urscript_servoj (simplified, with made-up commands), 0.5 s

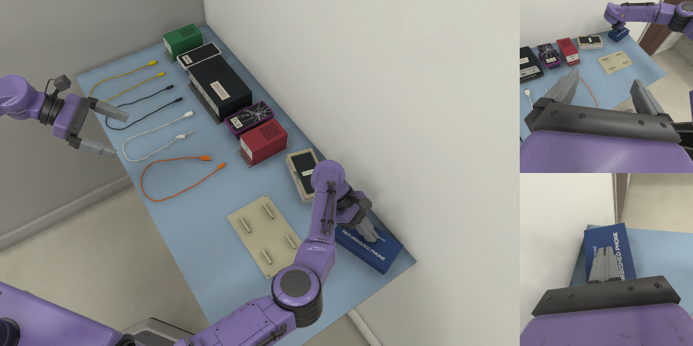R joints 90 43 71 52 14 124 76, 574 -563 72, -25 -74 -63, -95 32 0, 2. L joints 164 31 19 111 46 -49 101, 500 76 320, 22 -84 -50, -97 -26 1, 94. Torso joints 682. Base. Camera 108 -416 1023, 49 18 -85, 34 -94 0
right: servoj([1.5648, 0.7518, 1.2366, 0.9096, 0.2430, 2.1605, 1.3204])
right: rq_move(250)
left: servoj([2.8622, 0.5412, 0.3284, 1.9376, 0.8007, -0.8511, 1.7706])
left: rq_move(0)
set_torso([0.682])
set_base([0.000, 0.000, 0.0000])

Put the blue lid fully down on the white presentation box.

right: servoj([1.6379, 0.9631, 1.2672, 1.3500, 0.1176, 2.1412, 1.2737])
right: rq_move(255)
left: servoj([2.8598, 0.5429, 0.3281, 1.9403, 0.8001, -0.8473, 1.7653])
set_torso([0.683])
set_base([0.000, 0.000, -0.0001])
